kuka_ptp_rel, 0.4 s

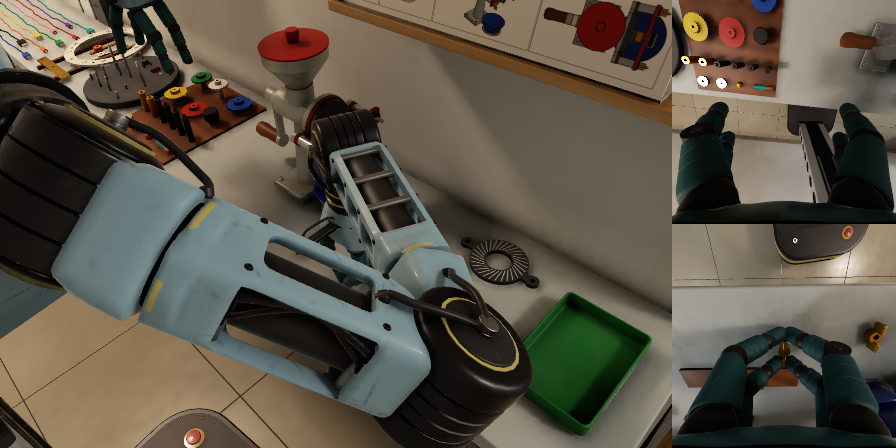R joints 34 55 -57 122 -123 92 154, 367 -203 26, 0 0 -100, 11 99 0, 0, tips 19 -4 130, 19 7 130, -19 7 130, -19 -8 131. L joints 90 65 -80 117 95 -99 143, 417 253 223, 0 0 -100, 0 -100 0, 112, tips 19 66 131, 19 -66 131, -19 -66 131, -19 66 131. Torso joints 703. Base. Camera -2 -539 595, 52 51 -69, 64 -76 -8

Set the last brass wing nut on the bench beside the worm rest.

R: PTP_REL {A1 -0.82, A2 -0.24, A3 -0.74, A4 -1.10, A5 -1.19, A6 -1.36, A7 -0.95}
R: SET_ring({ring_x 0.0, ring_y -1.1, ring_z 0.3})
